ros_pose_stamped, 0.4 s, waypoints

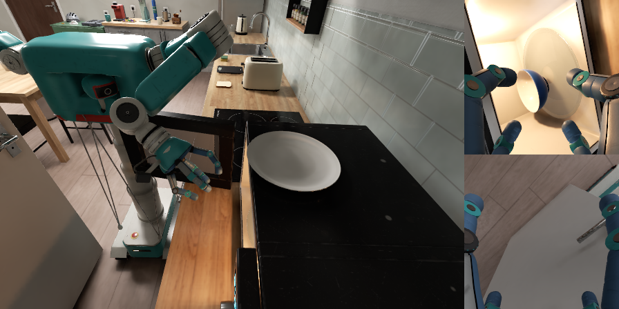R 326 -600 1281, 0 0 -100, 0 100 0, 126, tips 0 -73 123, 72 0 123, 0 72 123, -72 0 123. L 542 467 1152, 30 75 -59, 50 -65 -58, 64, tips 0 39 123, 39 0 123, 0 -39 123, -39 0 123. Camera 871 513 1510, -77 2 -64, -1 100 4
right_pose: {position: {x: 0.3262, y: -0.6002, z: 1.2807}, orientation: {x: 0.000, y: 1.000, z: 0.000, w: 0.000}}
right_gripper: {position: 0.1261}
right_thumb: {thumb_x: 0.0000, thumb_y: -0.0725, thumb_z: 0.1232}
right_index: {index_x: 0.0724, index_y: 0.0000, index_z: 0.1233}
right_middle: {middle_x: 0.0000, middle_y: 0.0724, middle_z: 0.1233}
right_ring: {ring_x: -0.0724, ring_y: 0.0000, ring_z: 0.1233}
left_pose: {position: {x: 0.5424, y: 0.4668, z: 1.1519}, orientation: {x: -0.874, y: -0.175, z: -0.248, w: 0.380}}
left_gripper: {position: 0.0641}
left_thumb: {thumb_x: 0.0000, thumb_y: 0.0390, thumb_z: 0.1232}
left_index: {index_x: 0.0389, index_y: 0.0000, index_z: 0.1233}
left_middle: {middle_x: 0.0000, middle_y: -0.0385, middle_z: 0.1231}
left_ring: {ring_x: -0.0388, ring_y: 0.0000, ring_z: 0.1231}

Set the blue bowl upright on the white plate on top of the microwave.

right_pose: {position: {x: 0.3260, y: -0.5999, z: 1.3178}, orientation: {x: 0.001, y: 1.000, z: 0.000, w: 0.000}}
left_pose: {position: {x: 0.5424, y: 0.4667, z: 1.1511}, orientation: {x: -0.874, y: -0.175, z: -0.248, w: 0.380}}
left_gripper: {position: 0.0642}
left_thumb: {thumb_x: 0.0000, thumb_y: 0.0391, thumb_z: 0.1232}
left_index: {index_x: 0.0390, index_y: 0.0000, index_z: 0.1233}
left_middle: {middle_x: 0.0000, middle_y: -0.0386, middle_z: 0.1230}
left_ring: {ring_x: -0.0389, ring_y: 0.0000, ring_z: 0.1230}
